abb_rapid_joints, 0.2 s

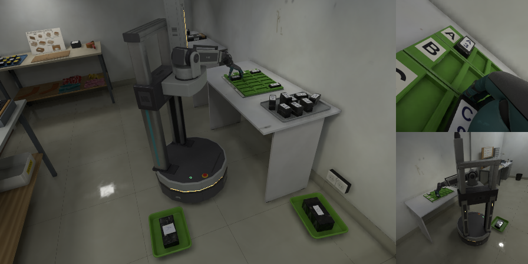R joints -75 74 28 -30 -48 54, 253 549 767, -1 0 -100, 81 59 -1, 87, tips 15 -4 122, 21 98 120, 4 98 123, -12 98 119, -28 94 102. Torso joints 611. Base. Camera 701 -1399 1587, -33 75 -57, 93 35 -8
MoveAbsJ [-75.0,73.7,27.5,-29.8,-47.7,54.2], vmax, fine, tool0;
g_MoveTo 86.6;
Set_thumb [14.8,-3.5,122.1];
Set_index [21.0,98.5,120.2];
Set_middle [4.1,97.7,123.0];
Set_ring [-12.2,97.7,119.2];
Set_little [-28.5,94.3,102.2];
Set_torso [611.0];
Set_base [0.0,0.0,0.0];

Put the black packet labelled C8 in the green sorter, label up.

MoveAbsJ [-75.0,74.0,27.3,-29.6,-48.1,53.9], vmax, fine, tool0;
g_MoveTo 71.7;
Set_thumb [14.2,8.4,123.1];
Set_index [20.7,93.1,121.3];
Set_middle [4.1,94.6,123.3];
Set_ring [-12.1,95.2,119.5];
Set_little [-28.4,94.8,101.7];
